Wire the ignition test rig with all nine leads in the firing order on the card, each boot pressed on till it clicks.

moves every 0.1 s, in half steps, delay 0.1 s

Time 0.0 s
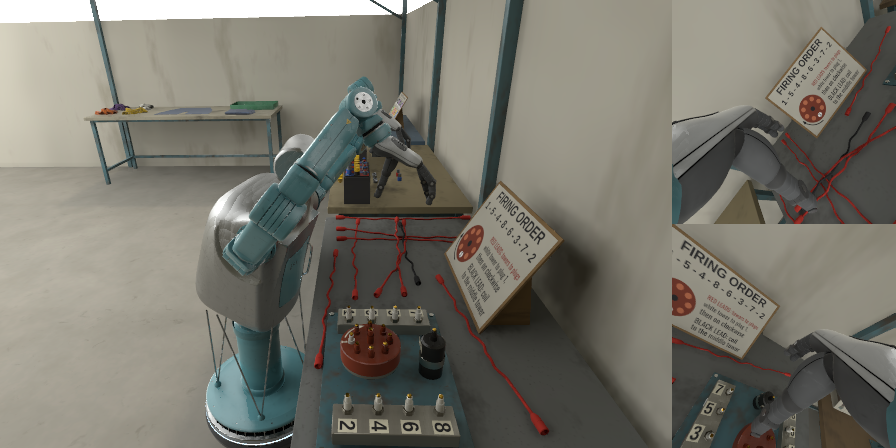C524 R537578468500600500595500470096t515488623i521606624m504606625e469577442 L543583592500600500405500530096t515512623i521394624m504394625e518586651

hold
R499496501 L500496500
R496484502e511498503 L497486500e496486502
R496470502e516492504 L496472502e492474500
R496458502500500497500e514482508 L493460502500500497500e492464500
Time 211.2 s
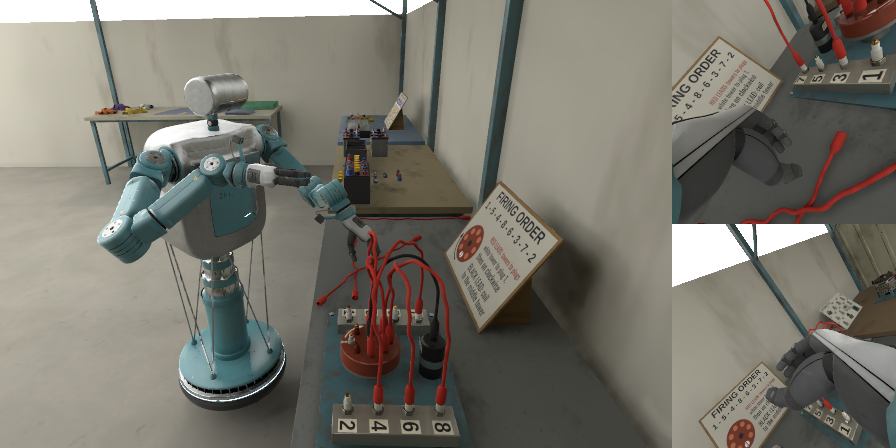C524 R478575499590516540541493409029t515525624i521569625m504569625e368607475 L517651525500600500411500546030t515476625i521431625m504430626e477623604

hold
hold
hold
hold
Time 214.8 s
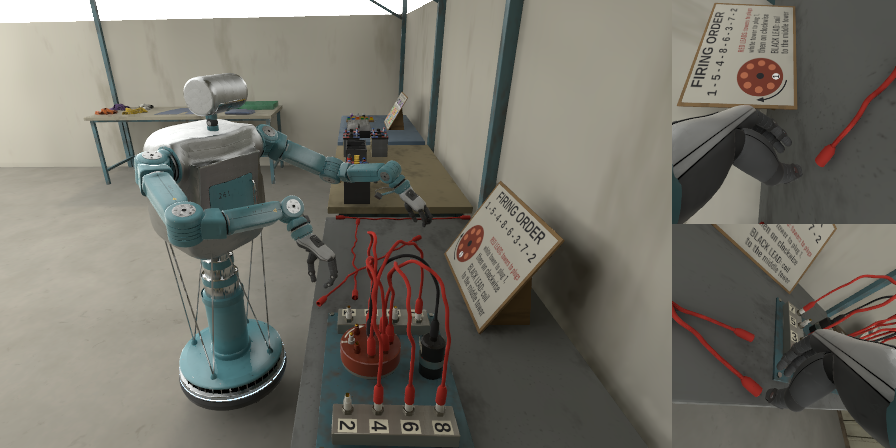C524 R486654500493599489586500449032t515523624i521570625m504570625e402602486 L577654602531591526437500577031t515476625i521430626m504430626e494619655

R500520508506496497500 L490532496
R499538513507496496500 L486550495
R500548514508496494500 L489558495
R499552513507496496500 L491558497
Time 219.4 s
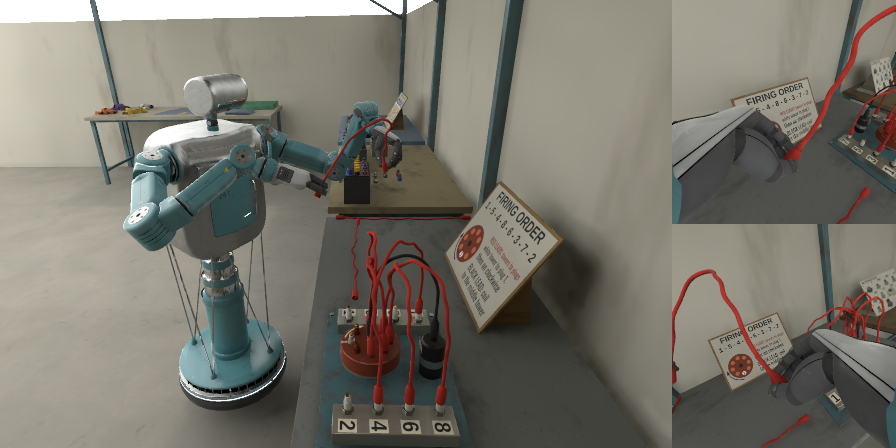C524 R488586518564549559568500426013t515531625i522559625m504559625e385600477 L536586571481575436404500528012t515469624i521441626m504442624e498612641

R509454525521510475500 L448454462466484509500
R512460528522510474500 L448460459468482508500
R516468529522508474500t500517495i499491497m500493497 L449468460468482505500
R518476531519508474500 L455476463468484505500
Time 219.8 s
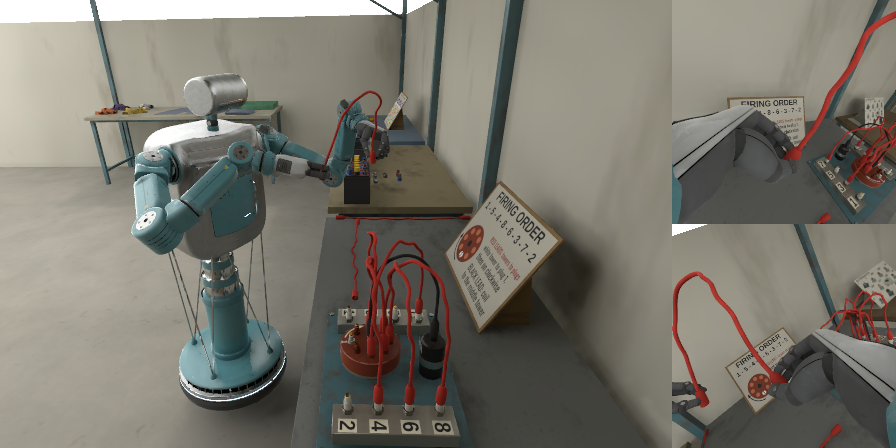C524 R490577524575527560563500422013t515531625i522559625m504559625e389605480 L525577562487556418401500516012t515469624i521441626m504442624e495617634

R519486529516508477500t501517495 L462488467470486505500
R519496526515508481500t501518494i499490496m500492497 L470498471476488502500
R512500517 L481502482486494500500
R504502507
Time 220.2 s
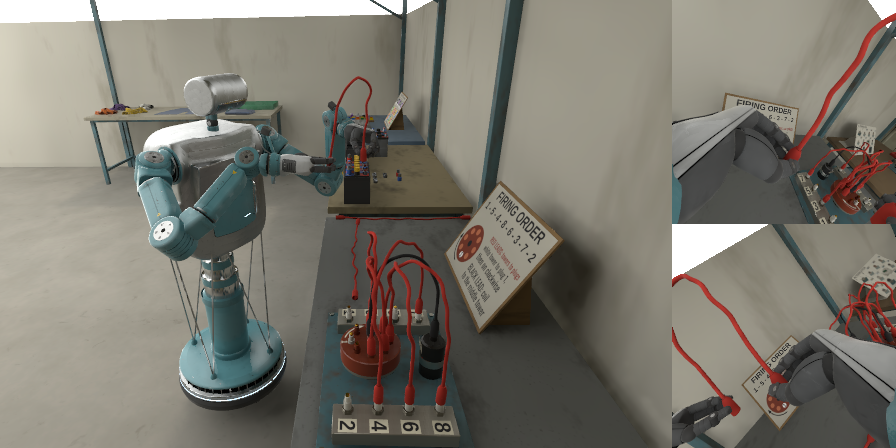C524 R494574529580511558559500419012t515531625i521559625m504559626e394613486 L519575556493541409400500507012t515469624i521441626m504442624e490623629

hold
hold
hold
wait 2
B500497501
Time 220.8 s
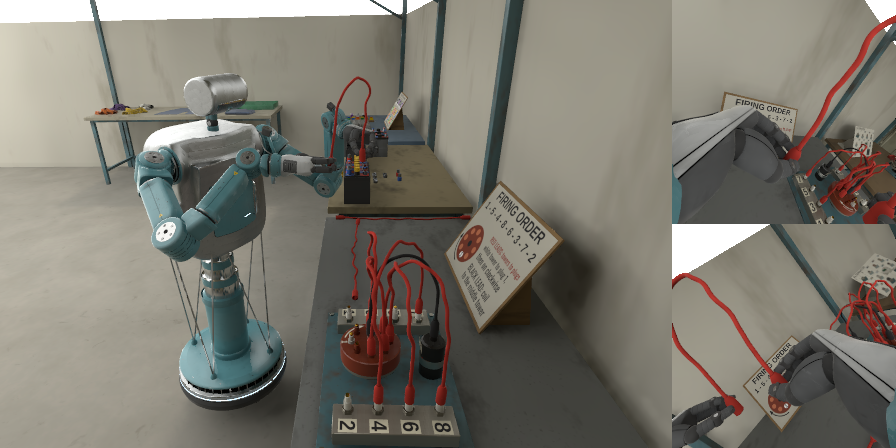C524 R494575529581511558559500419012t515531625i521559625m504559626e394613486 L519575556493541409400500508012t515469624i521441626m504442624e490623629

B501493503
B502488506
B503483508
B504478510
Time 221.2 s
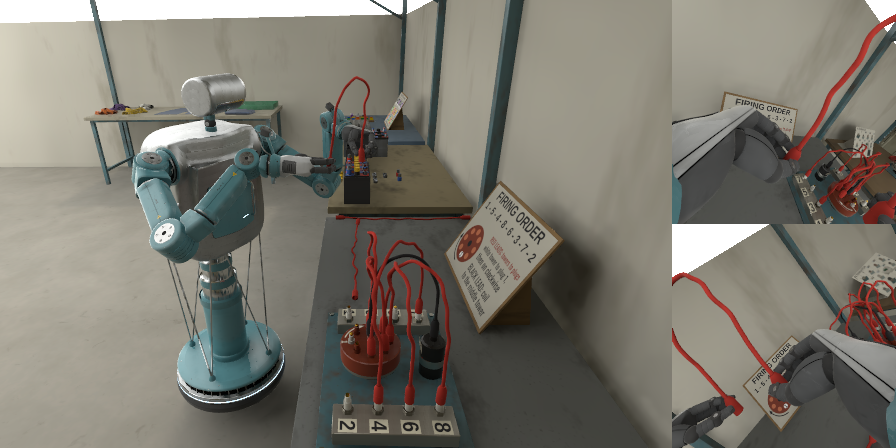C524 R493575526580511560560500420012t515531625i521559625m504559626e394613482 L518575554495541409400500506012t515469624i521441626m504442624e487623627

B505473513
B506468515
B507464517
R500500497501500499500 B508459519
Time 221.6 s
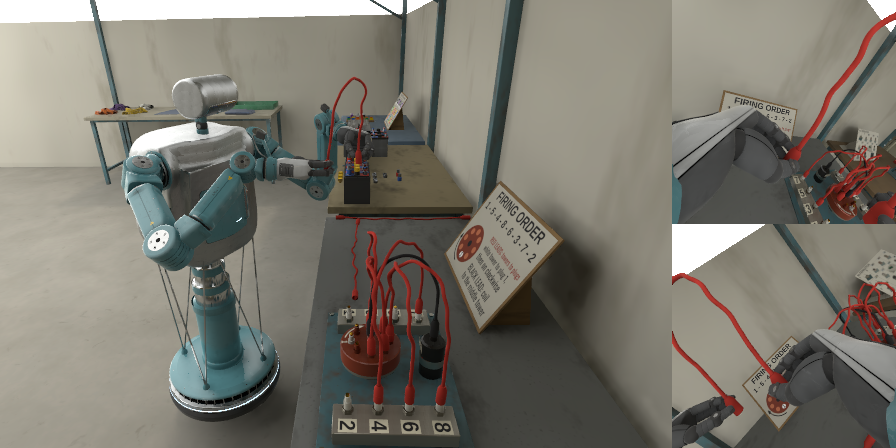C524 R491575519577511563563500423012t515531625i521559625m504559626e394613470 L515575548499541409400500502012t515469624i521441626m504442624e481623619

B509455521
B509451523
B510448525
B511445526
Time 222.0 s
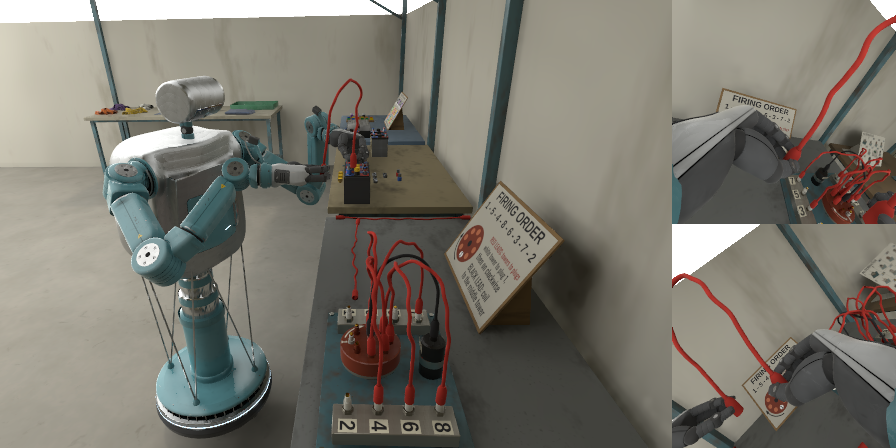C524 R489575507572510568568500427012t515531625i521559625m504559626e395613452 L510575537505541409400500495012t515469624i521441626m504442624e472623606

R500500500 B512441528
B512438529
B513436530
B514434531
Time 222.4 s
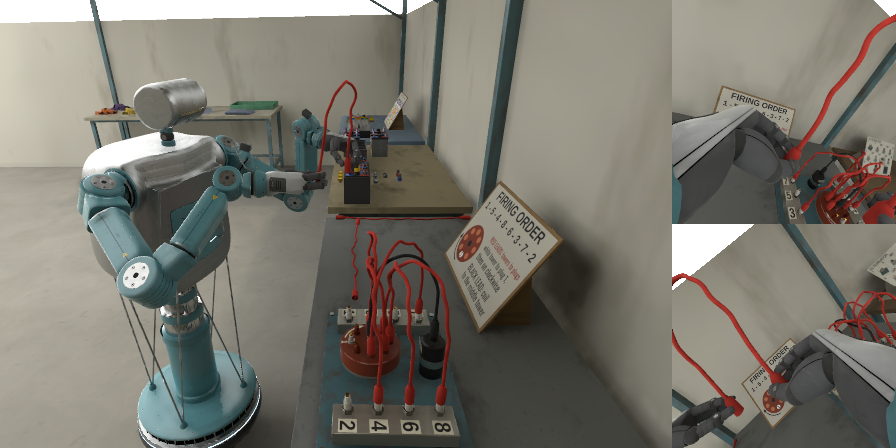C524 R487574492566510574575500433012t515531625i521559625m504559626e399613429 L505575524513541410401500486012t515469624i521441626m504442624e461623589

B514431533
B514429534
B514429534
Li499511496m501503500 B515428534
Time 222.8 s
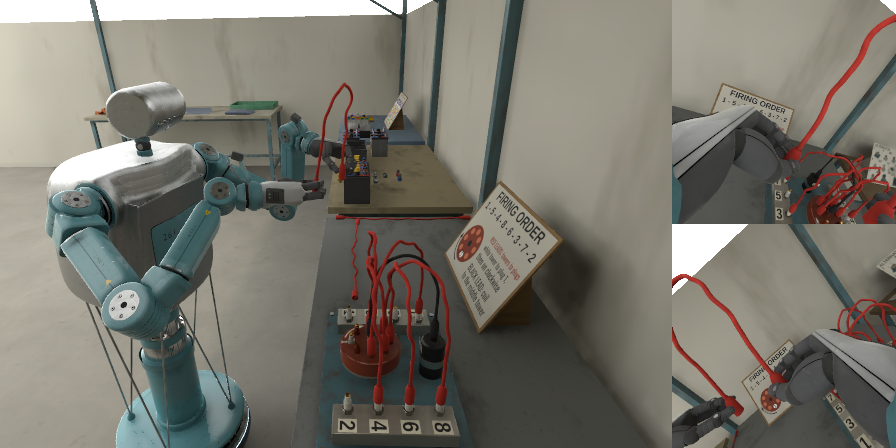C524 R486574475558510581581500441012t515531625i521559625m504559626e405613403 L502575508522541411403500476012t515469624i521441626m504442624e451623569

B515427534
B515427535
B515427535
B515428534
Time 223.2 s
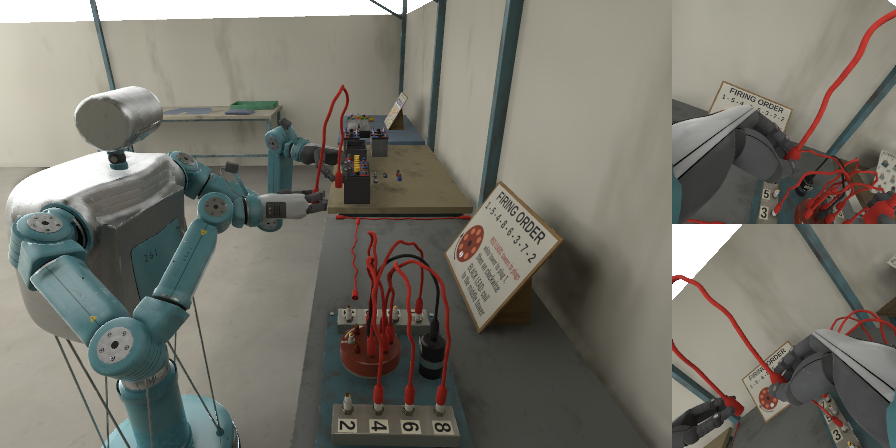C524 R488574457550510586587500450012t515531625i521559625m504559626e415613377 L499575492531541414406500466012t515469624i521441626m505442625e443623547

B515429533
B514430533
B514432533
B513434532
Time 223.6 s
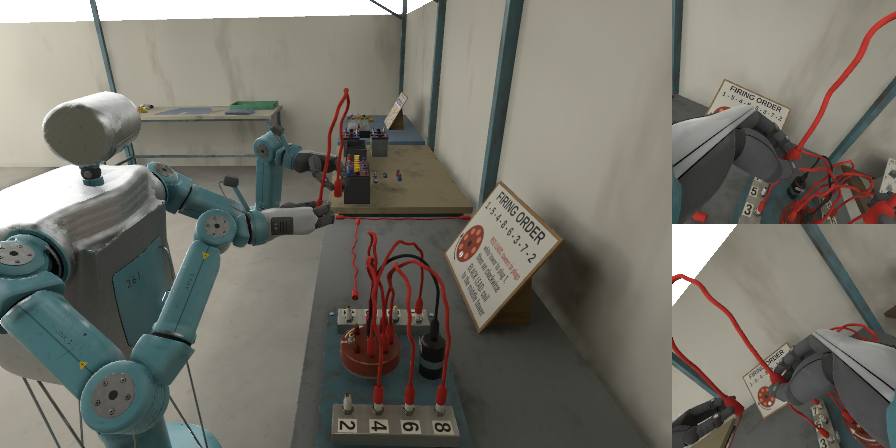C524 R491574439541510591591500459012t515531625i521559625m504559626e426613352 L499575475540541418410500457012t515469624i521441626m505442625e437623524

B513436530
B512438529
B512441528
B511445526
